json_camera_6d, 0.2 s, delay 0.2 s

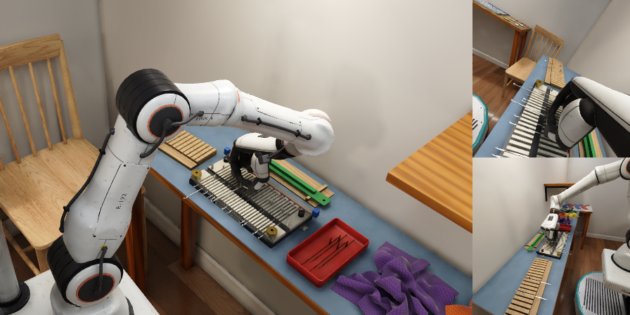R 16 70 1359, -22 77 59, -58 -59 55, 0, tips 24 57 154, 27 75 156, 9 64 89, -15 61 80, -31 59 72. Base. Camera 936, 8 -78 -62
{"arm": {"position": [0.016, 0.070, 1.359], "rotation": [-0.781, 0.225, -0.582, -0.584, -0.593, 0.555], "gripper": 0.000, "thumb": [0.024, 0.057, 0.154], "index": [0.027, 0.075, 0.156], "middle": [0.009, 0.064, 0.089], "ring": [-0.015, 0.061, 0.080], "little": [-0.031, 0.059, 0.072]}, "base": [0.000, 0.000, 0.000]}

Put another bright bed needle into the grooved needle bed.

{"arm": {"position": [0.016, 0.078, 1.364], "rotation": [-0.784, 0.239, -0.572, -0.584, -0.596, 0.551], "gripper": 0.000, "thumb": [0.025, 0.062, 0.152], "index": [0.028, 0.071, 0.154], "middle": [0.009, 0.064, 0.089], "ring": [-0.015, 0.061, 0.079], "little": [-0.031, 0.059, 0.072]}, "base": [0.000, 0.000, 0.000]}
